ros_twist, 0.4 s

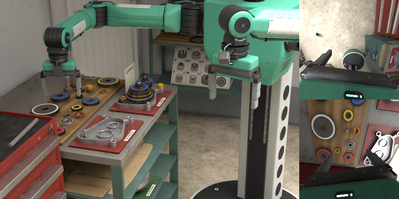R 605 -482 140, 0 -1 -100, -56 83 0, 109. L 675 236 307, 0 0 -100, 0 -100 0, 110. Base. Camera 1765 771 836, -74 -55 -40, -58 81 -3

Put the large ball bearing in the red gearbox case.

right_twist: {linear: {x: -0.003, y: 0.008, z: -0.096}, angular: {x: 0.00, y: -0.01, z: 0.00}}
right_gripper: {position: 0.058}
left_twist: {linear: {x: 0.000, y: 0.000, z: 0.000}, angular: {x: 0.00, y: 0.00, z: 0.00}}
left_gripper: {position: 0.110}
cmd_vel: {linear: {x: 0.000, y: 0.000}, angular: {z: 0.000}}
